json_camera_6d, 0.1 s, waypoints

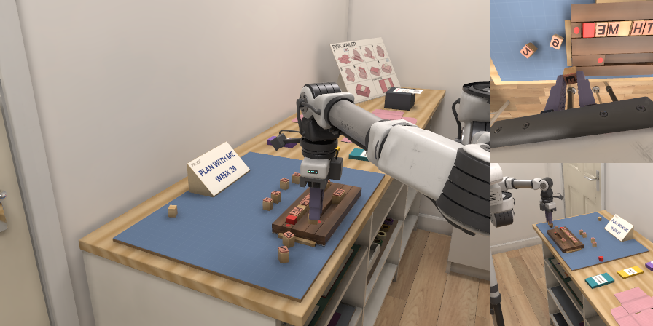R 142 95 881, 2 93 36, 31 -35 88, 19. Base. Camera 498, -2 -93 -36
{"arm": {"position": [0.142, 0.095, 0.881], "rotation": [-0.950, -0.097, 0.297, 0.312, -0.351, 0.883], "gripper": 0.019}, "base": [0.000, 0.000, 0.000]}

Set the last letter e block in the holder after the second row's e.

{"arm": {"position": [0.169, 0.072, 0.938], "rotation": [-0.488, -0.304, 0.818, 0.872, -0.196, 0.448], "gripper": 0.000}, "base": [0.000, 0.000, 0.001]}
